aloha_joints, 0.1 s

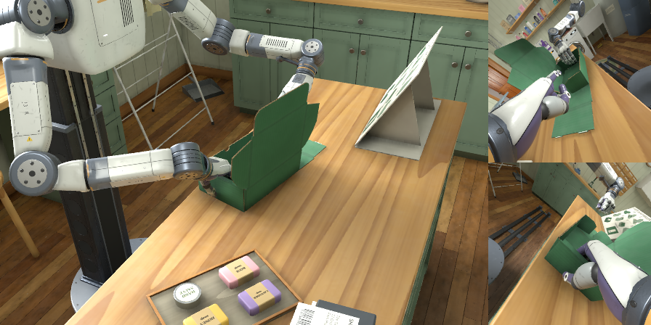R joints 16 30 -41 97 72 -63 -60, 415 -57 826, 0 16 -99, 2 99 16, 5, tips 14 38 124, 21 59 126, 4 57 125, -13 60 121, -28 58 109. L joints 17 39 -8 72 94 -93 -95, 468 315 873, 0 -31 -95, 1 95 -31, 0, tips 28 -83 85, 27 -144 97, 5 -40 64, -10 -38 58, -24 -37 54. Torso joints 802. Base. Camera 996 -985 1624, -39 74 -55, 89 45 -3
[0.301, 0.674, -0.148, 1.258, 1.645, -1.630, -1.656, 0.00, 0.028, -0.083, 0.085, 0.027, -0.144, 0.097, 0.005, -0.040, 0.064, -0.010, -0.038, 0.058, -0.024, -0.037, 0.054, 0.288, 0.516, -0.710, 1.690, 1.250, -1.102, -1.047, 0.05, 0.014, 0.038, 0.124, 0.021, 0.059, 0.126, 0.004, 0.057, 0.125, -0.013, 0.060, 0.121, -0.028, 0.058, 0.109, 0.802, 0.000, 0.000, 0.000]

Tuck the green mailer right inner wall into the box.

[0.155, 0.691, -0.080, 1.368, 1.682, -1.580, -1.643, 0.00, 0.026, -0.083, 0.087, 0.027, -0.144, 0.096, 0.005, -0.040, 0.064, -0.010, -0.037, 0.059, -0.024, -0.037, 0.054, 0.287, 0.527, -0.722, 1.703, 1.271, -1.124, -1.082, 0.00, 0.018, 0.072, 0.106, 0.020, 0.035, 0.115, 0.005, 0.047, 0.120, -0.012, 0.056, 0.120, -0.027, 0.056, 0.109, 0.802, 0.000, 0.000, 0.000]
